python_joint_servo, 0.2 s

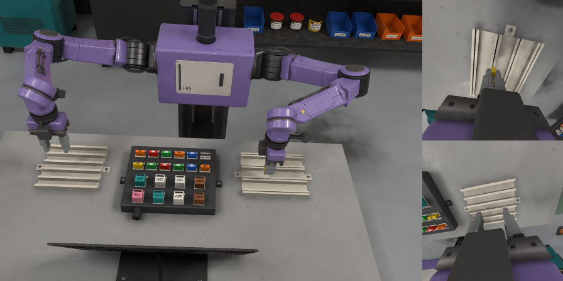R joints 140 68 56 92 -26 -129 66, 481 -414 148, 0 0 -100, 2 -100 0, 46. L joints 117 57 75 112 -37 -112 2, 457 220 71, 0 0 -100, -100 -2 0, 8. Torso joints 627. Base. Camera 1230 15 1030, -68 2 -74, -3 100 5
right.servo_j([2.448, 1.181, 0.976, 1.611, -0.451, -2.246, 1.157])
right.gripper.move(0.046)
left.servo_j([2.045, 0.988, 1.310, 1.954, -0.641, -1.962, 0.028])
left.gripper.move(0.008)
torso.move(0.627)
base.move(0.000, 0.000, 0.000)

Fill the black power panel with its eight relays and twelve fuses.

right.servo_j([2.447, 1.182, 0.977, 1.610, -0.452, -2.246, 1.155])
left.servo_j([2.098, 0.900, 1.343, 1.935, -0.534, -2.012, 0.127])
left.gripper.move(0.000)
